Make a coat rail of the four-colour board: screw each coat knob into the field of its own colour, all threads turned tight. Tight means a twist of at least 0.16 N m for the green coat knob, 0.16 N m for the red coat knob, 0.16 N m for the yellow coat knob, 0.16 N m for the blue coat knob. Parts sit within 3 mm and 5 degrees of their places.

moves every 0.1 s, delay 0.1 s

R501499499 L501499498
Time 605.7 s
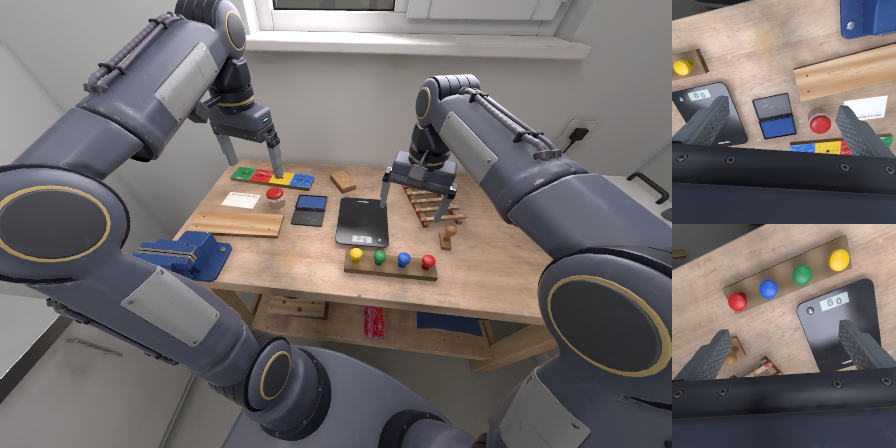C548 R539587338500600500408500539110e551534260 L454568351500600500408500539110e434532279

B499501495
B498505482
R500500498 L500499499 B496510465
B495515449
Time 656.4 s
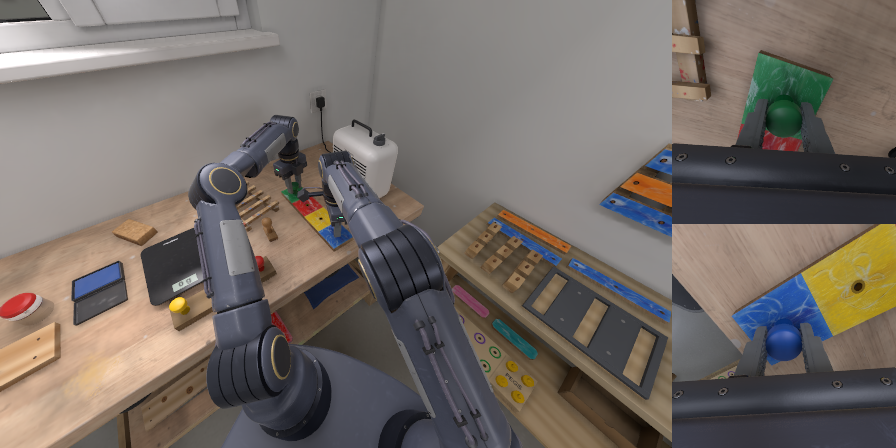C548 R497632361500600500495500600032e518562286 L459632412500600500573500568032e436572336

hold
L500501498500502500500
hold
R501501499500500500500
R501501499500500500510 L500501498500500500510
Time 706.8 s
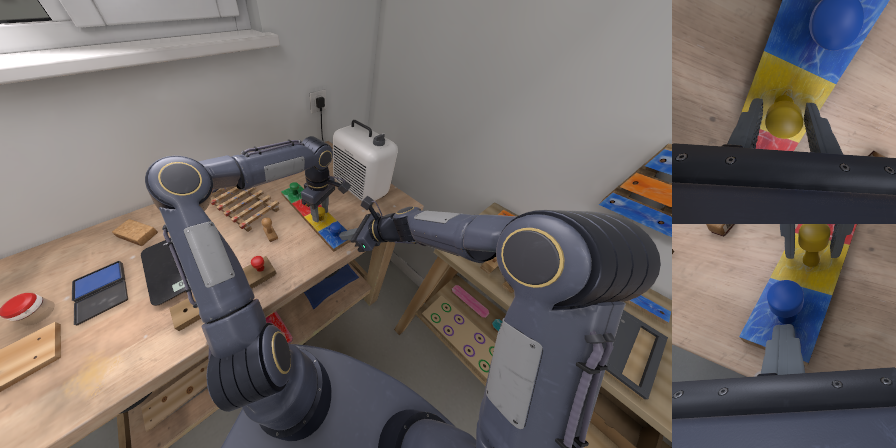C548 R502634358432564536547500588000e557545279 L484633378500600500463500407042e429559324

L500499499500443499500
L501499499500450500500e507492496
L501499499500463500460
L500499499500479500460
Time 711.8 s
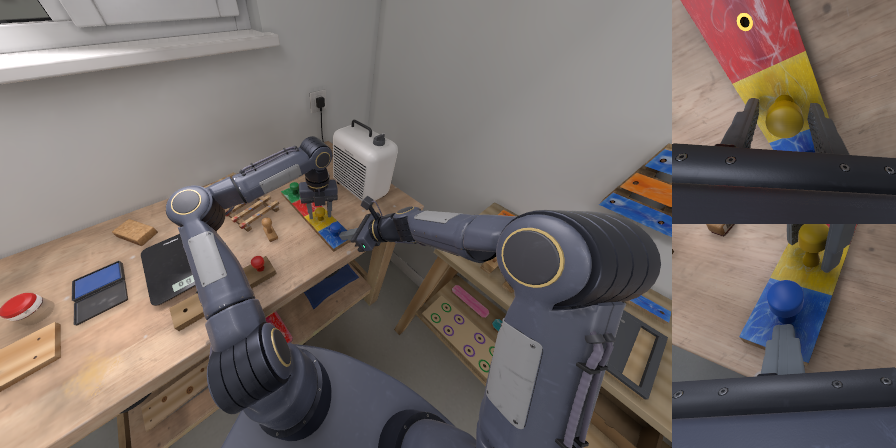C548 R502634358432564536547500588000e557545279 L484632378500600500599500515050e420583335

L498473496501485500500
L496474493501471500500
L494480491500458500500
L492485489499449500500e496481486
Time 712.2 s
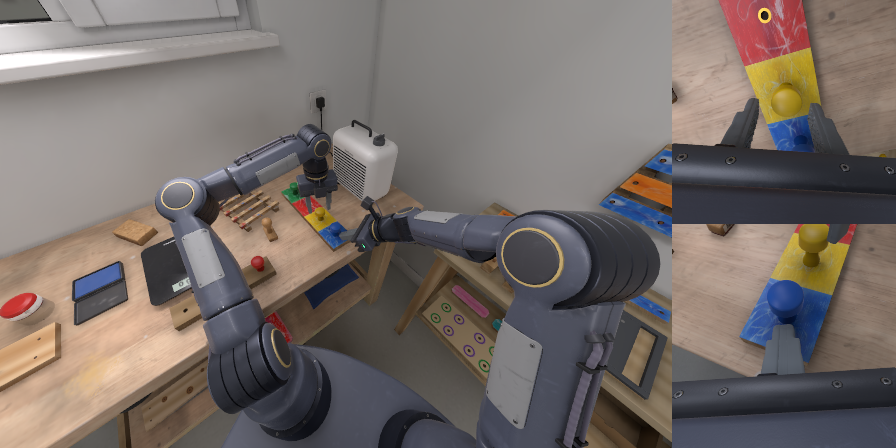C548 R502634358432564536547500588000e557545279 L483622376500600500590500543050e420573330

L492488488500446500500e495482485
L492489488500443500500e495480482
L492488488500443500500e497477480
L492489489500443500500e499477480
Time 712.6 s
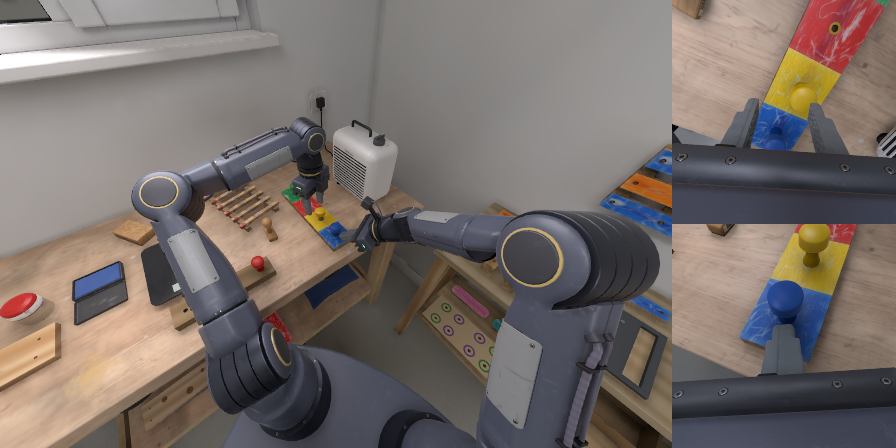C548 R502634358432564536547500588000e557545279 L480617372500600500535500594050e419565323

L492488488500443500500e500477479
L492489488500443500500e501477478
L491488488500443500500e503477476
L492488489500443500500e505477476
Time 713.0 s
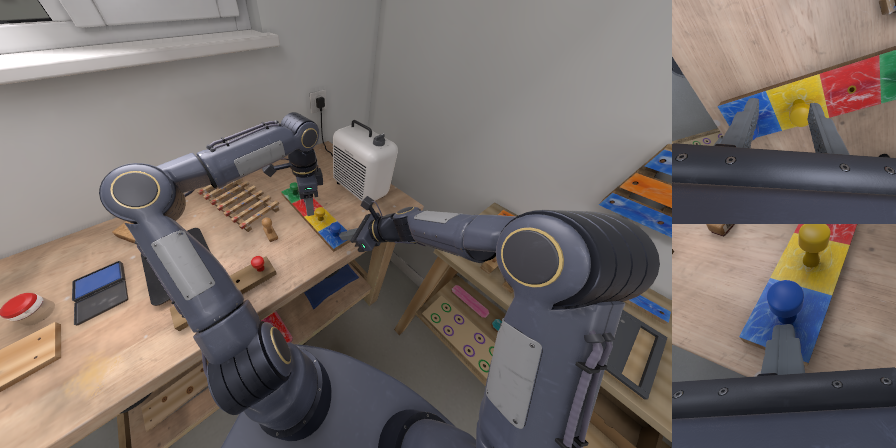C548 R502634358432564536547500588000e557545279 L476613368500600500456500590050e419555313

L492489488500443499500e506478476
L491490487500443499500e506478474
L489493485500447500500e507479473
L484495479500454500500
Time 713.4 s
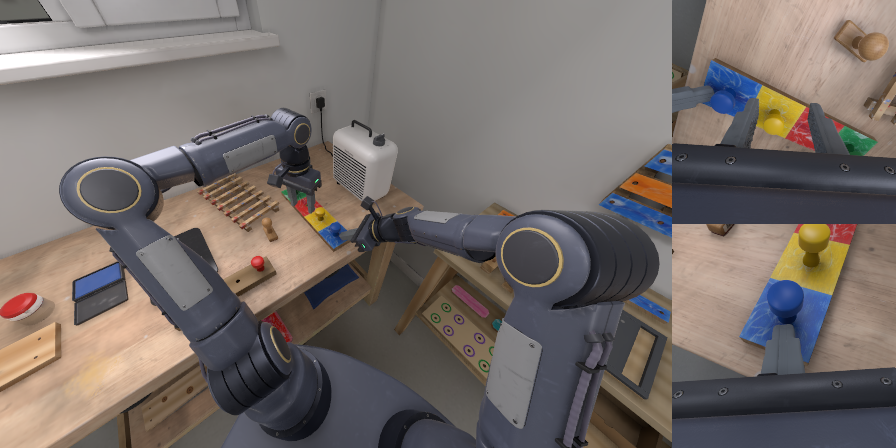C548 R502634358432564536547500588000e557545279 L472609363500600500405500532050e421546302

L477498471500464500500
L472499465500480500500
L470501461
L468504458499498500500e569470434
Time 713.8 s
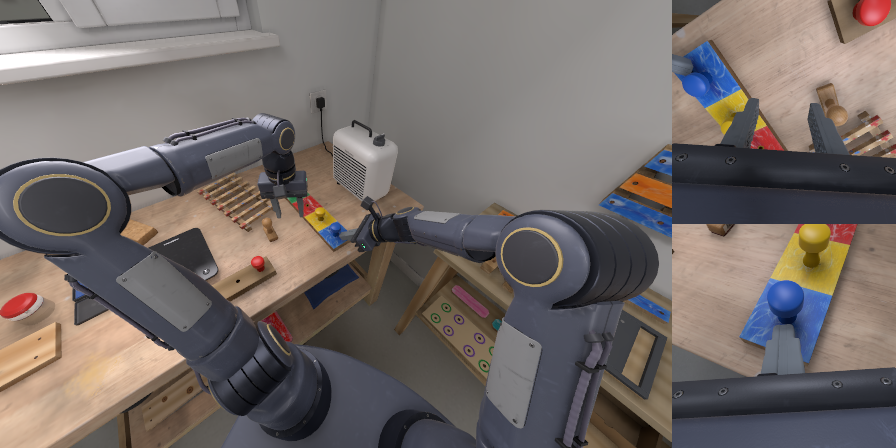C548 R502634358432564536547500589000e557545279 L463609352500600500401500489050e434532278

L465508454e567483444
L464512454500500500500
L470517462
L479520473
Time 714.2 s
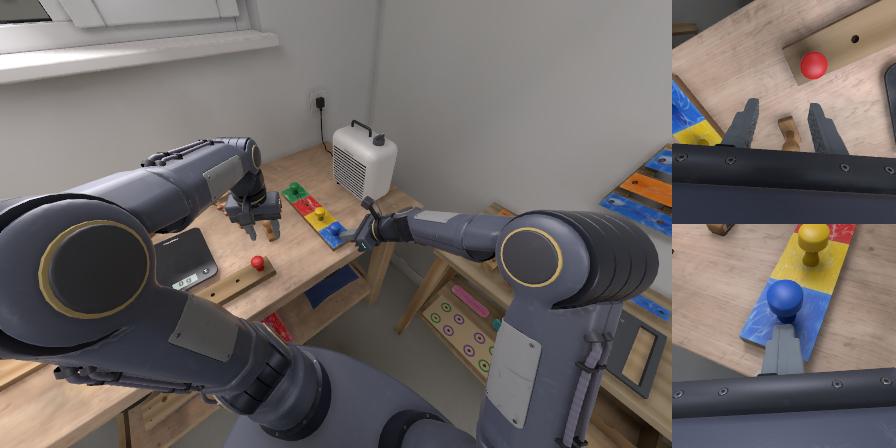C548 R502634358432564536547500588000e557545279 L447614333500600500401500488050e455528260

L490518487
L497512495
L499506498
hold
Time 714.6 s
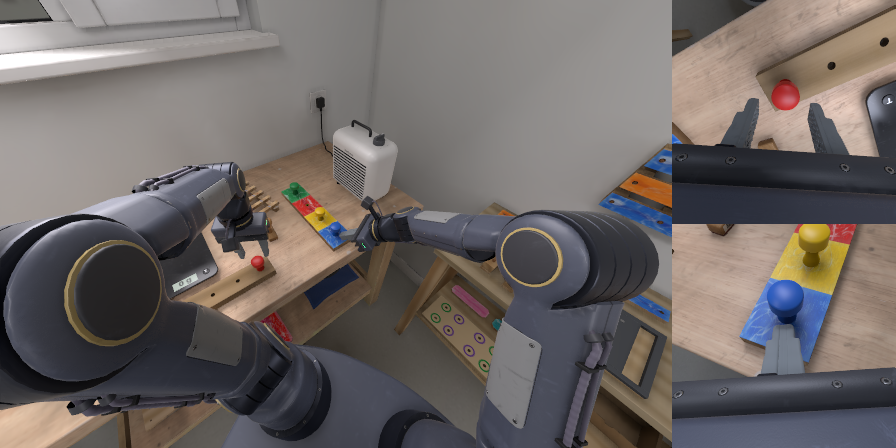C548 R502634358432564536547500588000e557545279 L445619329500600500401500489050e456528259

hold
hold
L500505500
L500512500
L499520499
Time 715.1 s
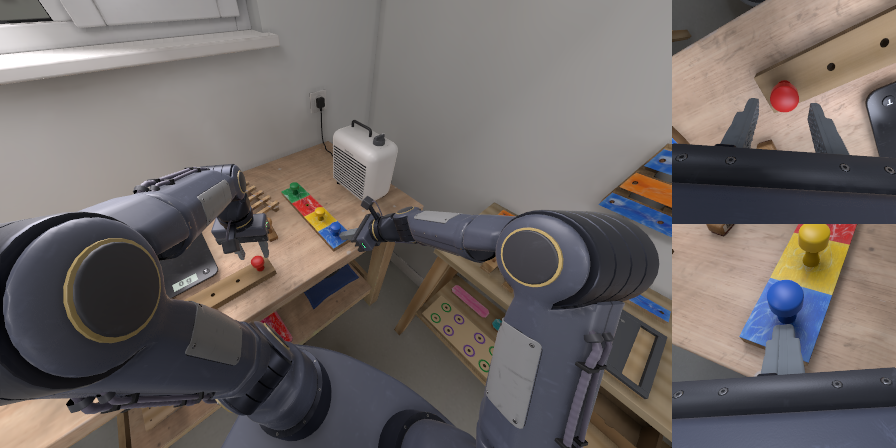C548 R502634358432564536547500588000e557545279 L445621329500600500401500489050e454528260

L499524499
L500522499
L501515499
L500508499
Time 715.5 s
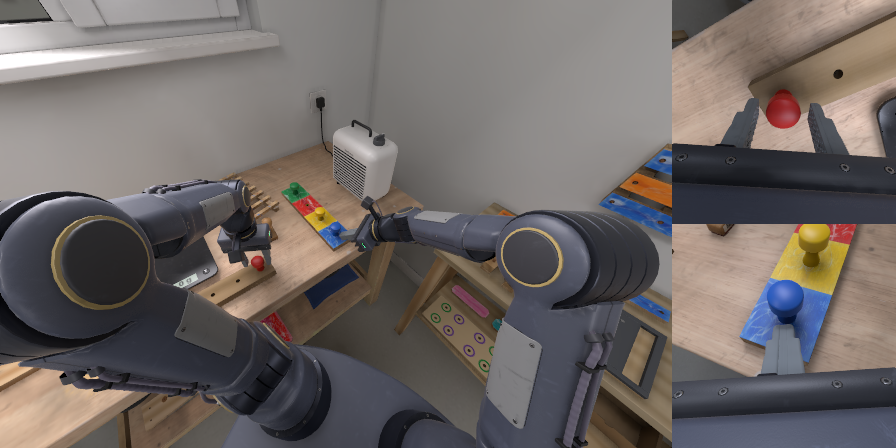C548 R502634358432564536547500588000e557545279 L444630329500600500401500489050e450528265

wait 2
L501499499500500500460
L501499499500500500460
L500499499500500500460
hold
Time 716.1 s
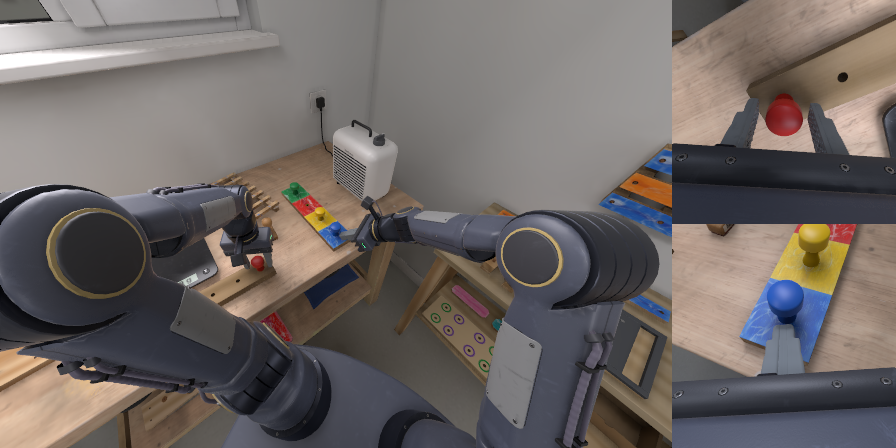C548 R502634358432564536547500588000e557545279 L444631329500600500401500489050e449528265

L500499499
L500499499501500500461
hold
L501499499500500500500
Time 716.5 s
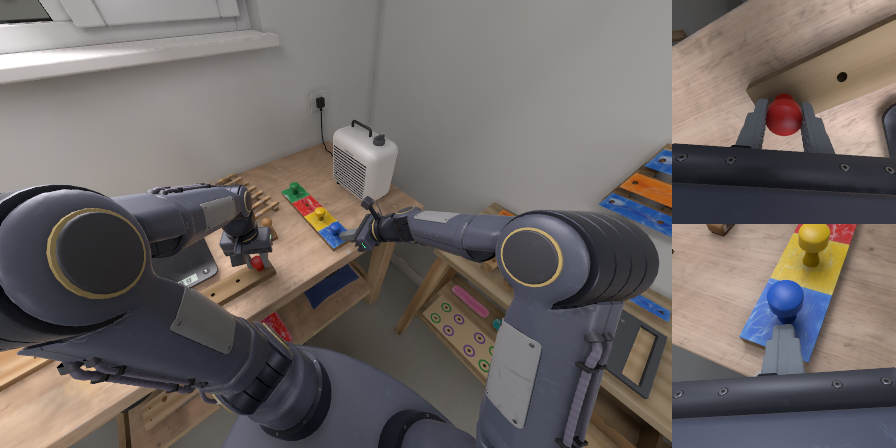C548 R502634358432564536547500588000e557545279 L444631329500600500401500489032e450528265

hold
hold
L500500499
hold
hold
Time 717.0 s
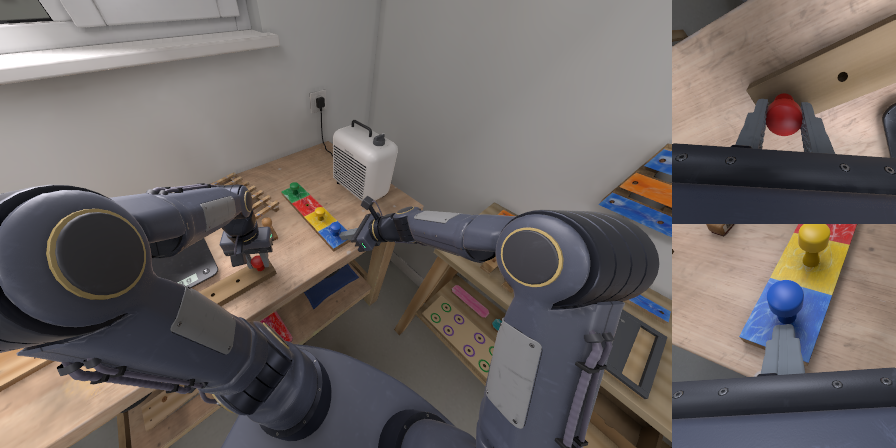C548 R502634358432564536547500588000e557545279 L444631329500600500401500489032e449528265

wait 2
L500493499
L500485500
L502473503e513499490
L505465509e511499492
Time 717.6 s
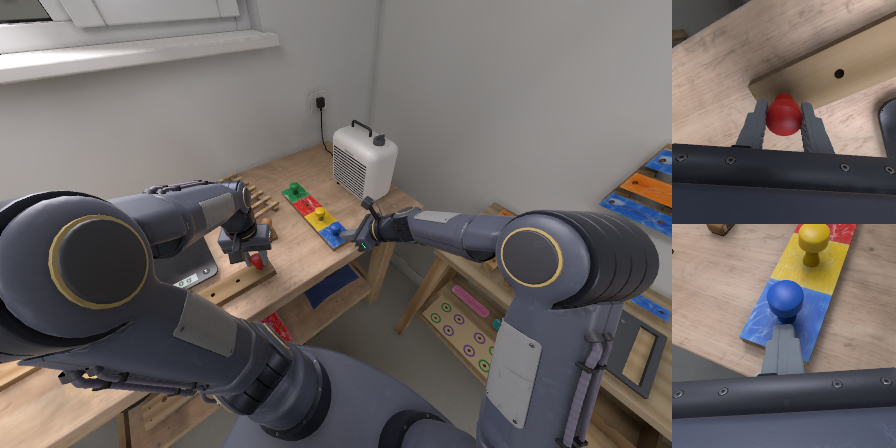C548 R502634358432564536547500588000e557545279 L445626330500600500401500489032e452528262

L511461523
L516463537
L520470548
L521479551500499500500
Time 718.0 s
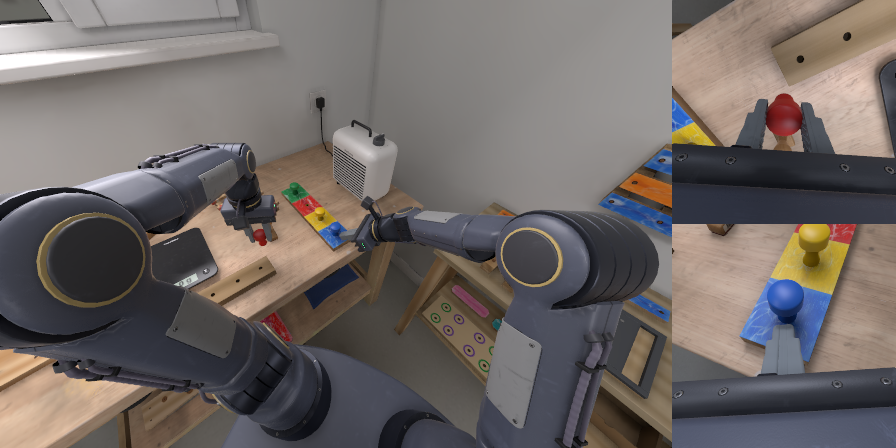C548 R502634358432563536547500588000e557545279 L450611343500600500401500489032e445529269

L522486553501492500500
L521493552501483499500
L521498548501468499500
L519500541500455500500
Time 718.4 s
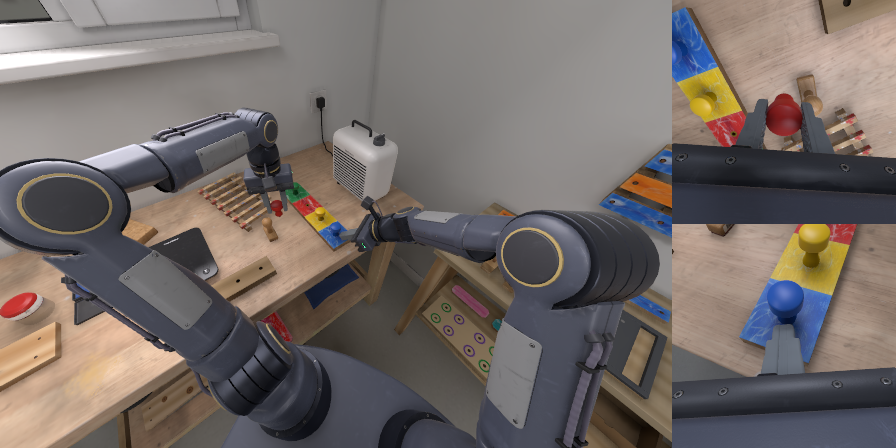C548 R502634358432564536547500588000e558545279 L460608367501600499409500458032e423542296

L517501535500446501500
L516503533501443500500e510515536
L515507533501441500500e512515533
L514510532501441500500e515515531
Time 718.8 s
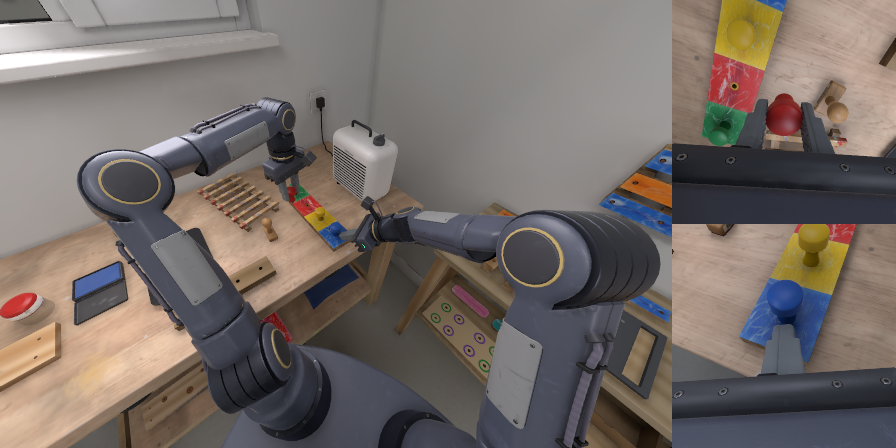C548 R502634358432564536547500588000e557545279 L465609379500600500458500409032e426549312

L514512531501442500500e518514529
L513513530501444500500e519514527
L511516526501451500500e517513523
L509519519500462500500e513512518
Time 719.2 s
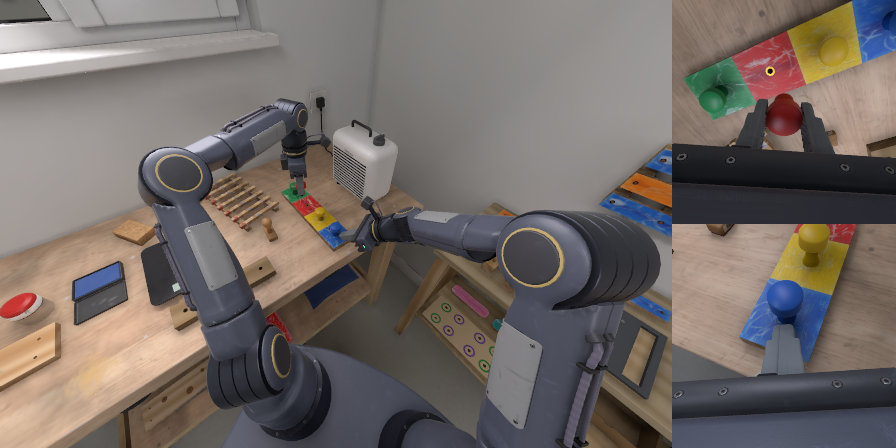C548 R502634358432563536547500588000e557545279 L470615392500600500533500406032e433555323

L506519511500477500500e507509512
L503516504501489500500e502506507
L501509500501497500500
hold
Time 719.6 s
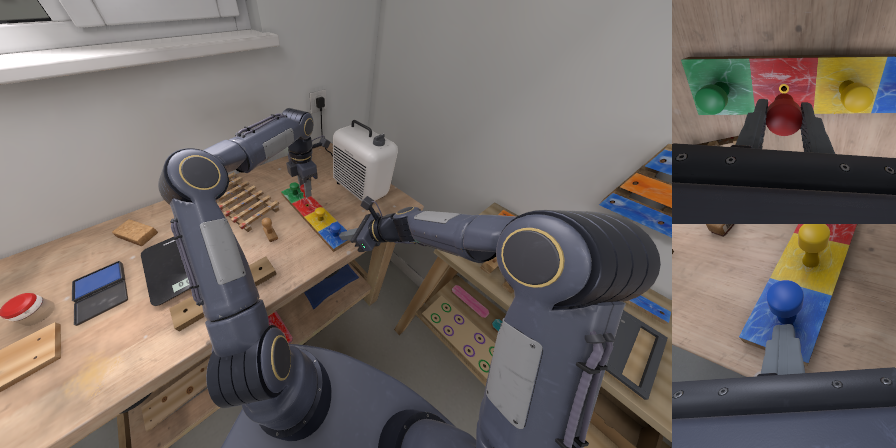C548 R502634358432564536547500588000e557545279 L472622395500600500553500415032e435557326

hold
L500503499
L500509498
L499514498
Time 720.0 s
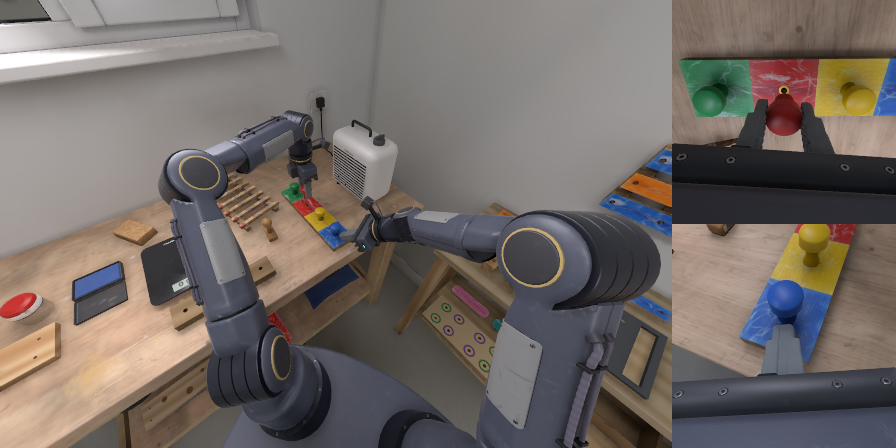C548 R502634358432564536547500588000e557545279 L471624395500600500553500415032e435558326

L499516498
L500515499
L501511499
L501507499
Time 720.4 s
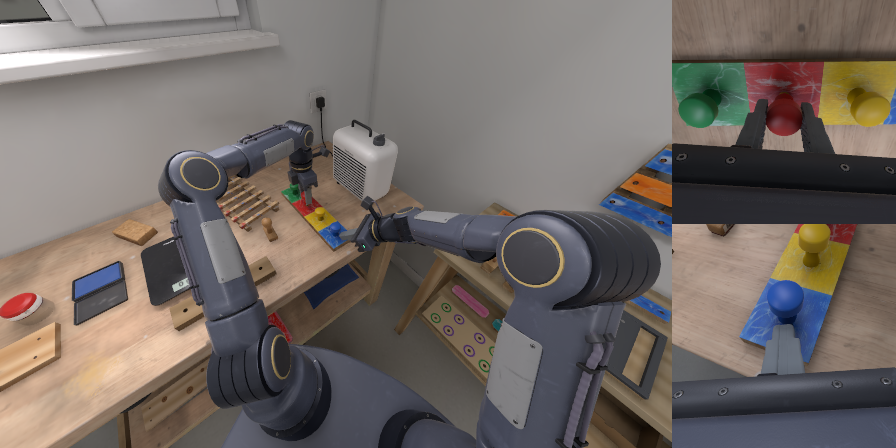C548 R502634358432564536547500588000e557545279 L471630395500600500553500415032e434559327

L500504499
L500502499
hold
hold
L500501499500513500500
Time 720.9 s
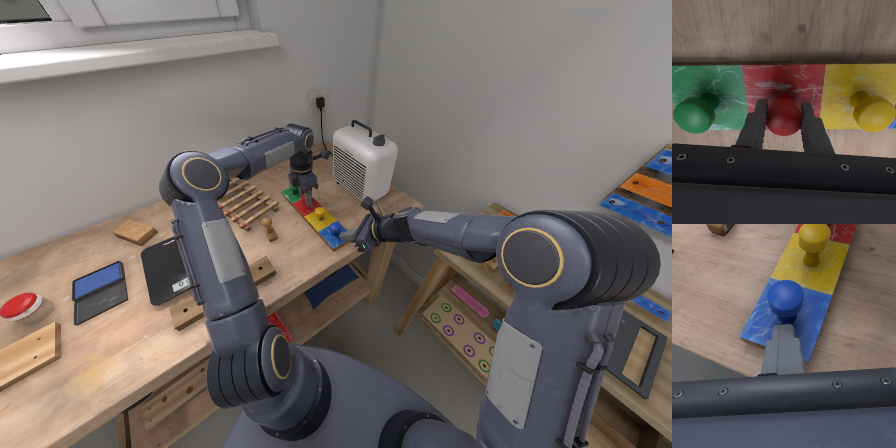C548 R502634358432564536547500588000e557545279 L471631395500600500553500415032e434559327

L500500499500528500500
L500500499500544500500e493508504
L500500499500553500500
L500500499500558500500
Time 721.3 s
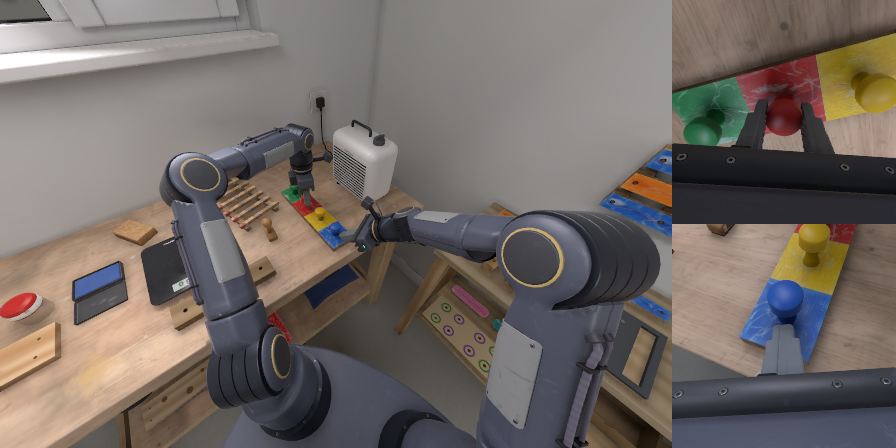C548 R502634358432564536547500588000e557545279 L471631395500600500512500401032e432562328

L500500499500559500500e493510504
L500500498500559500500
L500500498500560500500e492511504
L500500498500560500500
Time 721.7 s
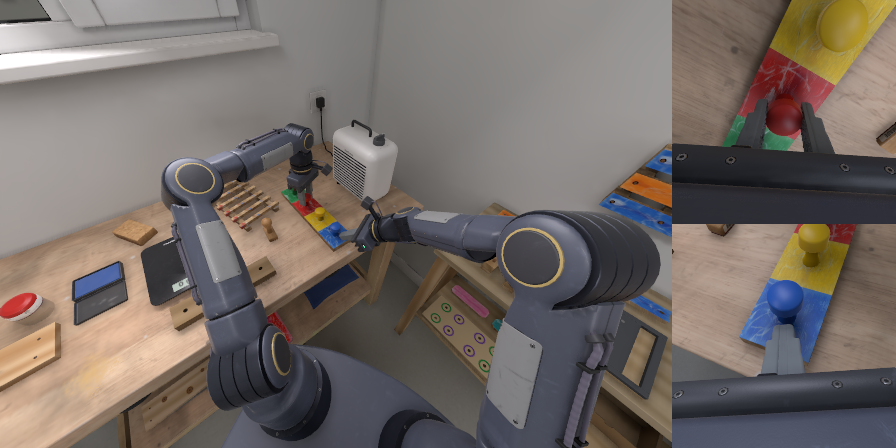C548 R502634358432564536547500588000e557545279 L471631395500600500427500432032e429565329

L501500498500559500500
L501500498500559500500e494511504
L500500498500560500500
L500500499500559500500
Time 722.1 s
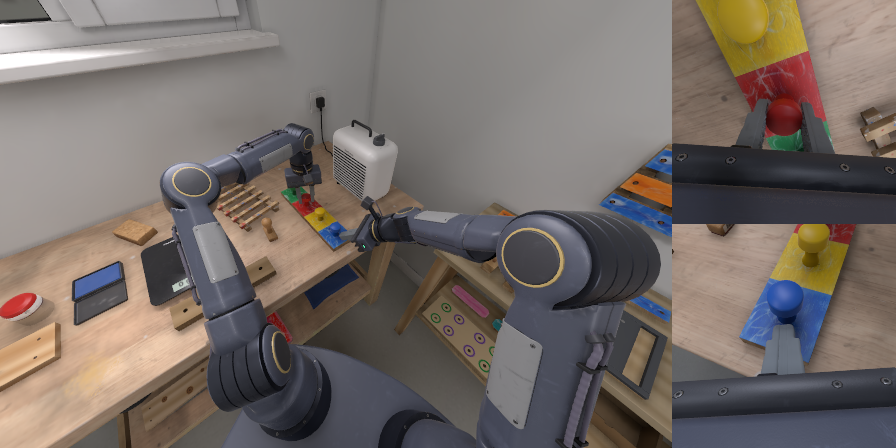C548 R502634358432563536547500588000e557545279 L471631395500600500400500497032e427569331

L500500499500559500500e494511504
L500500499500559500500
L500500499500559500500
L500500499500559500500e495511504
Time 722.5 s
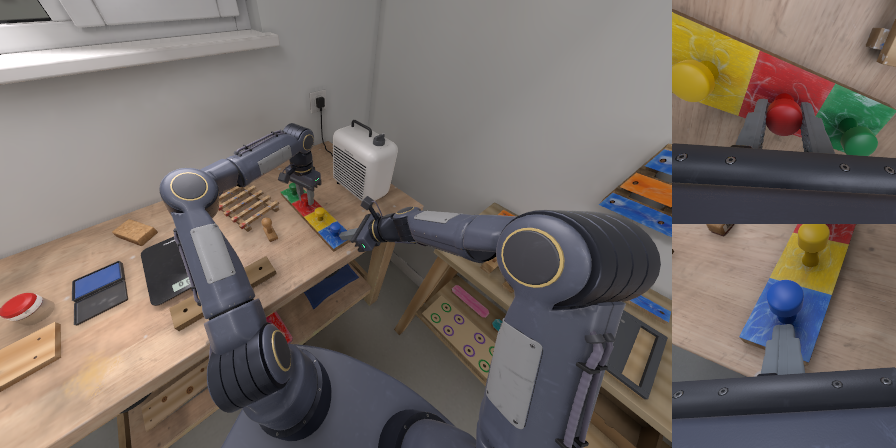C548 R502634358432564536547500588000e557545279 L471631395500600500431500572032e425572332

L500500499500560500500
L500500499500559500500
L500500499500559500500e497511504
L500500500500559500500
